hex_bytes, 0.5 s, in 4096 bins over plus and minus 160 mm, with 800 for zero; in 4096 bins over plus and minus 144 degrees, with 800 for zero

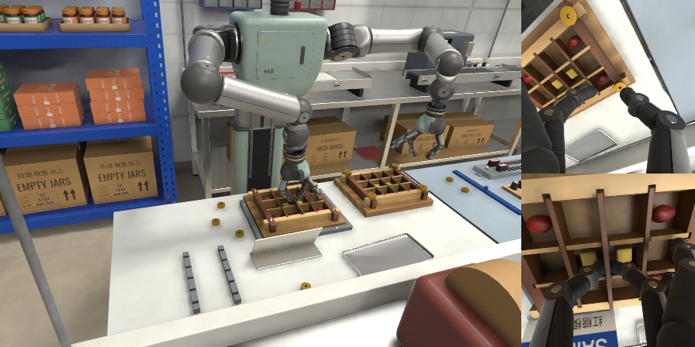R 137 645 958, 7 100 5, 95 -8 31, 0, tips 0 -11 145, 23 79 145, 0 7 147, -23 78 145. L 598 542 1114, 0 100 0, 94 0 -35, 28, tips 0 24 145, 23 -101 131, 0 -22 147, -23 -103 129. Base. Camera 713, 2 50 86, 100 -4 0

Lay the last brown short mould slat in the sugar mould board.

800804826800800800FFC8007B082D80080080080087584F800800800800800800800800800C6F800800800800800800800800800800800800800800800
